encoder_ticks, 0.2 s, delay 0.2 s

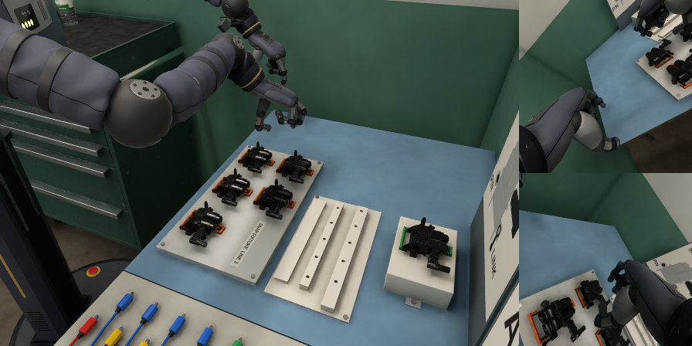R joints 62 8 -82 83 23 -80 68, 585 45 104, 6 -11 -99, 99 11 5, 28, tips 15 17 107, 16 77 108, 7 44 74, -10 40 66, -22 39 59. L joints 86 63 -110 98 70 -31 22, 567 298 122, 1 0 -100, -91 42 -1, 45, tips 15 -6 124, 15 -87 125, 6 -44 74, -10 -40 66, -22 -39 60. Torso joints 769. Base. Camera 533 -740 552, 0 81 -59, 100 -1 -2
2756,2138,1112,2988,2311,1138,2820,28,15,17,107,16,77,108,7,44,74,-10,40,66,-22,39,59,3024,2763,800,3165,2847,1694,2296,45,15,-6,124,15,-87,125,6,-44,74,-10,-40,66,-22,-39,60,769,0,0,2048

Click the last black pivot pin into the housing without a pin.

2712,2224,1159,3275,2304,877,3015,28,16,16,106,16,77,108,7,44,73,-10,40,65,-22,39,59,3023,2763,800,3165,2844,1695,2298,45,15,-6,124,15,-87,126,6,-44,74,-10,-41,65,-21,-39,60,770,0,0,2048
